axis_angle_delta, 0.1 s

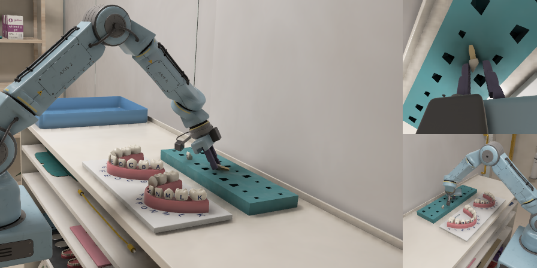R 674 -9 50, 34 -34 -88, -70 -71 0, 22. Base. Camera -87 -1200 471, 50 84 -23, 87 -50 6

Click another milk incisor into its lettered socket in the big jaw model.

position: 0.1 -0.1 -0.2; gripper: 2.3
base: 0.0 0.0 0.0
